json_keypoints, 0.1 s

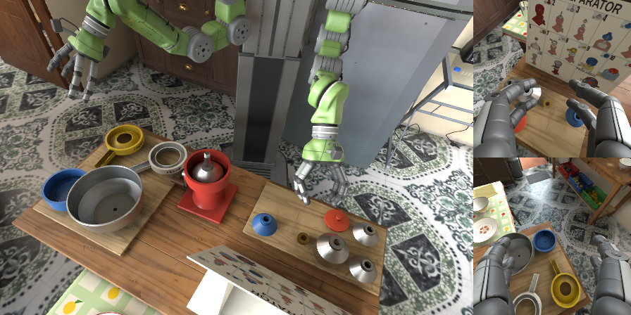R 463 -568 360, 51 -49 -71, -70 -72 0, 126, tips 18 -74 147, 18 74 147, -18 74 147, -18 -74 147. L 677 113 241, 68 4 -74, 5 -100 0, 51, tips 18 33 147, 18 -34 147, -18 -33 147, -18 33 147. Base. Camera 1051 -93 807, -65 -1 -76, -8 100 5
{"right": {"points": [401.6, -509.4, 444.9, 513.7, -515.6, 360.4, 412.2, -620.7, 359.8], "thumb": [18.4, -73.9, 146.7], "index": [18.4, 73.7, 146.7], "middle": [-18.4, 73.8, 146.7], "ring": [-18.4, -73.7, 146.7]}, "left": {"points": [595.6, 108.6, 329.6, 678.7, 77.7, 241.4, 674.9, 148.4, 241.3], "thumb": [18.4, 33.3, 146.6], "index": [18.4, -33.5, 146.6], "middle": [-18.4, -33.4, 146.7], "ring": [-18.4, 33.0, 146.8]}, "base": [0.0, 0.0, 0.000]}

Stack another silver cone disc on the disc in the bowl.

{"right": {"points": [401.8, -509.5, 444.7, 513.9, -515.9, 360.2, 412.3, -620.9, 359.7], "thumb": [18.4, -73.8, 146.7], "index": [18.4, 73.6, 146.7], "middle": [-18.4, 73.6, 146.7], "ring": [-18.4, -73.6, 146.7]}, "left": {"points": [613.8, 145.3, 301.4, 699.6, 123.8, 213.1, 688.2, 193.1, 213.1], "thumb": [18.4, 33.3, 146.5], "index": [18.4, -34.0, 146.6], "middle": [-18.4, -33.7, 147.4], "ring": [-18.4, 33.8, 147.1]}, "base": [0.0, -0.1, 0.000]}
